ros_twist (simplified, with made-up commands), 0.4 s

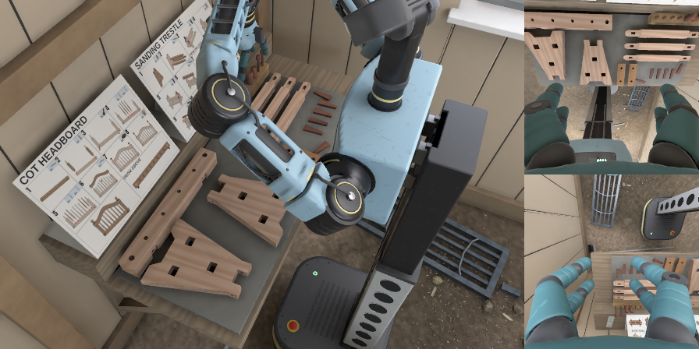R 77 -591 415, 0 0 -100, 0 100 0, 52, tips 19 -34 131, 19 34 131, -19 34 131, -19 -34 131. L 401 -79 479, -3 -4 -100, 0 -100 4, 112, tips 19 72 128, 19 -71 128, -19 -71 128, -19 72 128. Base. Camera -4 701 1201, 26 -55 -80, -91 -42 0

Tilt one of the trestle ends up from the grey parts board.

right_twist: {linear: {x: 0.000, y: 0.000, z: 0.000}, angular: {x: 0.00, y: 0.00, z: 0.00}}
right_gripper: {position: 0.052}
right_thumb: {thumb_x: 0.000, thumb_y: 0.000, thumb_z: 0.000}
right_index: {index_x: 0.000, index_y: 0.000, index_z: 0.000}
right_middle: {middle_x: 0.000, middle_y: 0.000, middle_z: 0.000}
right_ring: {ring_x: 0.000, ring_y: 0.000, ring_z: 0.000}
left_twist: {linear: {x: -0.051, y: -0.133, z: -0.091}, angular: {x: -0.71, y: 0.51, z: 0.17}}
left_gripper: {position: 0.112}
left_thumb: {thumb_x: 0.000, thumb_y: 0.000, thumb_z: 0.000}
left_index: {index_x: 0.000, index_y: 0.000, index_z: 0.000}
left_middle: {middle_x: 0.000, middle_y: 0.000, middle_z: 0.000}
left_ring: {ring_x: 0.000, ring_y: 0.000, ring_z: 0.000}
cmd_vel: {linear: {x: 0.000, y: 0.000}, angular: {z: 0.000}}
